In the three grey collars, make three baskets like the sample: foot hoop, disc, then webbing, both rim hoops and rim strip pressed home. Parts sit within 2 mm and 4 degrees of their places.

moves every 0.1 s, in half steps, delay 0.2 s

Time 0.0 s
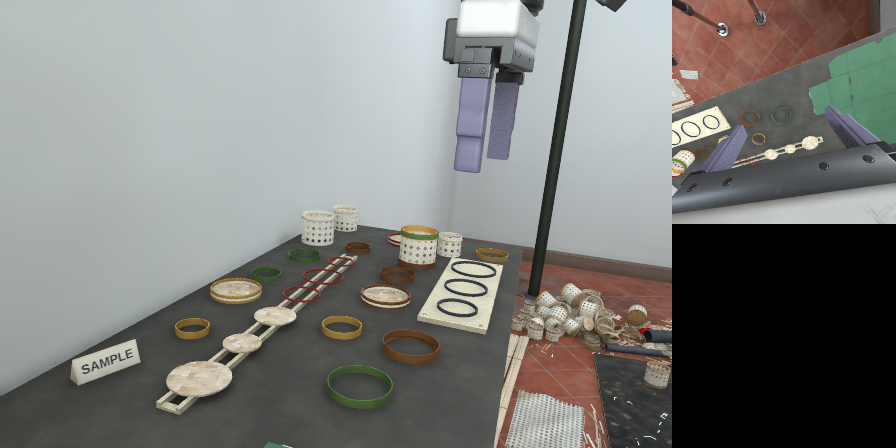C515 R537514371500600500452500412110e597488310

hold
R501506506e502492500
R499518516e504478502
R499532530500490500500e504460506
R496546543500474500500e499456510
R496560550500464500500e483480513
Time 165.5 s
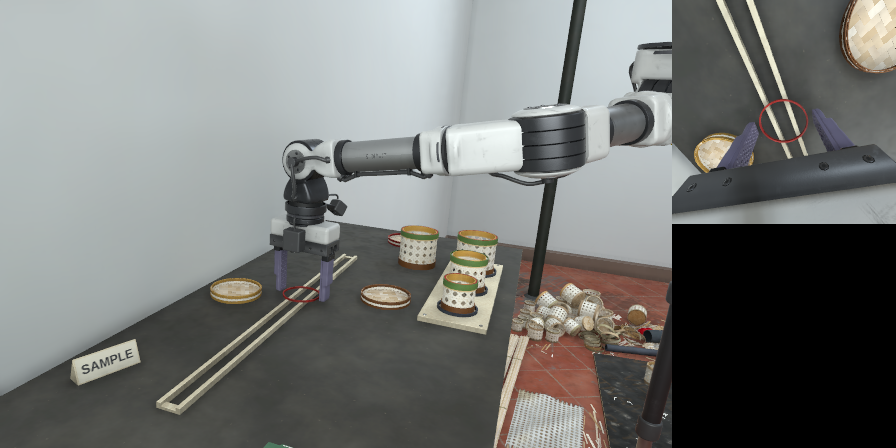C515 R491585462498600500589501454076e572512422

R500500500
hold
hold
R500500500500500500497
hold
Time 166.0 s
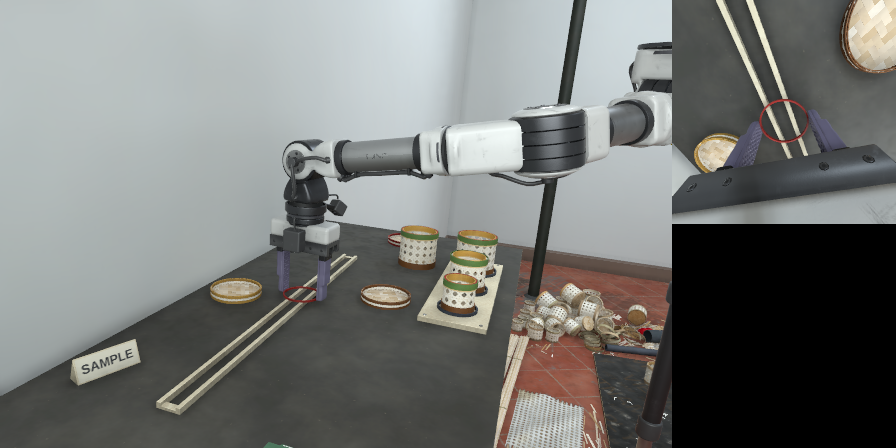C515 R491585462498600500589501454065e572512422

hold
R510486503
R523472506
R545460510
R569458514
R586460519
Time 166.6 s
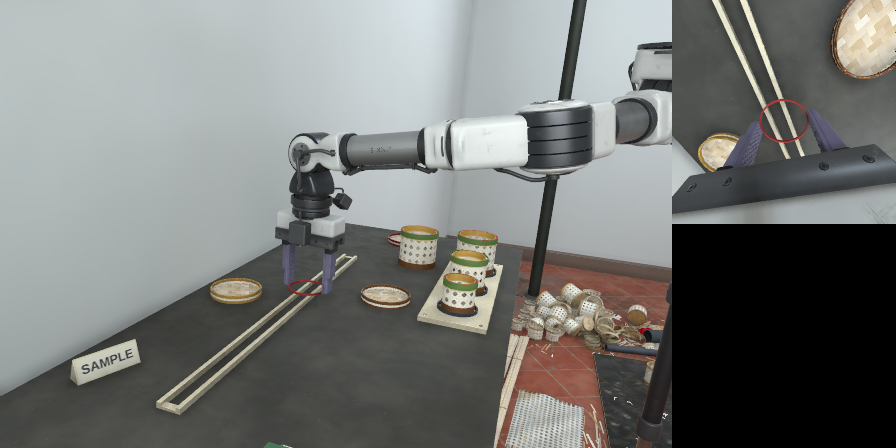C515 R496581464498600500589501454065e574509418

R594464520
R600468522
R602470523e545488460
R602472523
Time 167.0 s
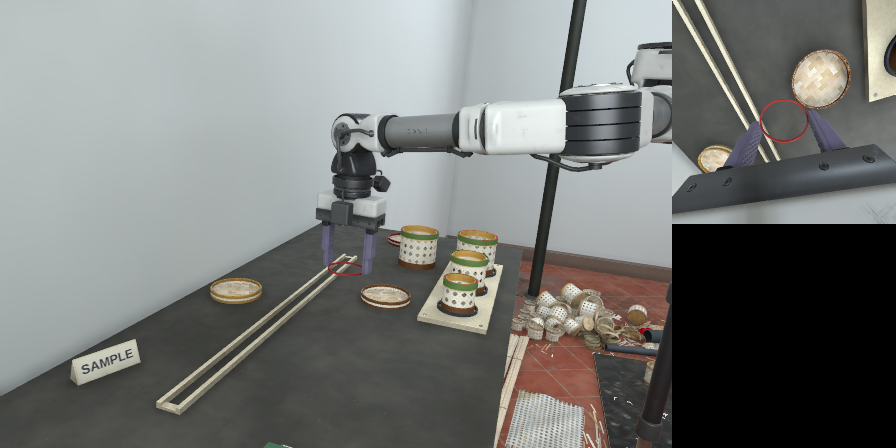C515 R516573468498600500589501454065e584503408

R602474523
R602478523
R604482523
R604484523
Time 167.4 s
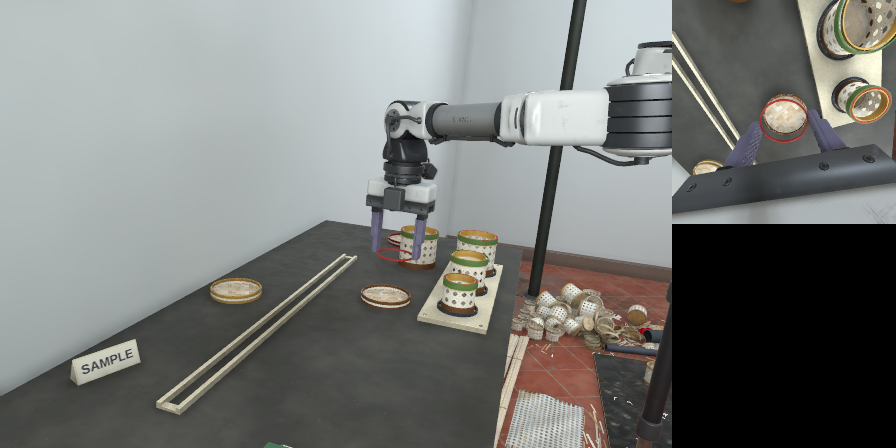C515 R538568473499600500589501454065e593501401

R602486523
R594492522
R582498519
R559504515
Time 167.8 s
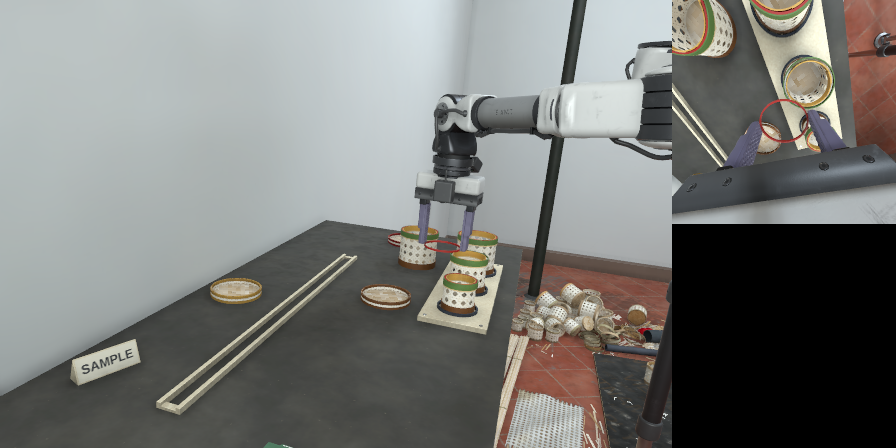C515 R560565477500600500589500454065e600498397

R535510511e504514498
R516508505
R506504501
hold
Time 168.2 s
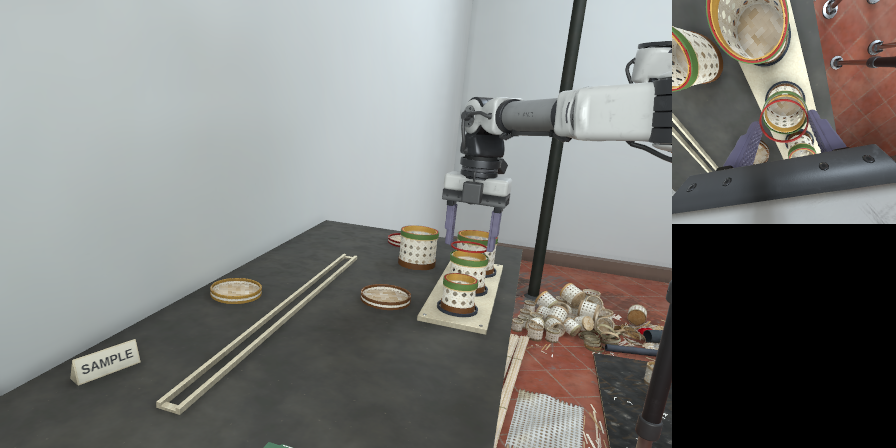C515 R569567480500600500589500454065e602500396

hold
hold
R500510500
R500518500
R498520500
